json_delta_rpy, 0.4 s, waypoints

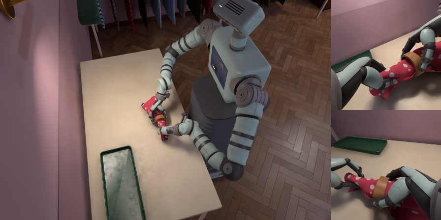R 393 23 55, -21 65 -73, 96 1 -28, 57, tips 13 5 105, 17 74 106, 3 75 105. L 388 100 46, 9 -47 -88, -99 -1 -10, 1, tips 13 -32 103, 18 -44 104, 3 -47 104. Base. Camera 528 728 1133, -14 -57 -81, -97 23 0

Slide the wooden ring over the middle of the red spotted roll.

{"right": {"position": {"x": 2.7, "y": -21.2, "z": 1.2}, "rotation": {"roll": -2.4, "pitch": -9.0, "yaw": 2.1}, "grip": 0.53, "thumb": {"thumb_x": 1.2, "thumb_y": 27.0, "thumb_z": -4.0}, "index": {"index_x": -0.2, "index_y": -16.9, "index_z": -1.0}, "middle": {"middle_x": 0.1, "middle_y": -10.9, "middle_z": -1.0}}, "left": {"position": {"x": 0.5, "y": 0.0, "z": -0.7}, "rotation": {"roll": -0.1, "pitch": 0.1, "yaw": 1.3}, "grip": 0.00, "thumb": {"thumb_x": 0.0, "thumb_y": -5.1, "thumb_z": -0.9}, "index": {"index_x": -1.0, "index_y": 3.9, "index_z": -0.9}, "middle": {"middle_x": 0.0, "middle_y": 2.0, "middle_z": 0.0}}, "base": {"forward": -0.1, "left": -0.1, "turn_left": 0.0}}
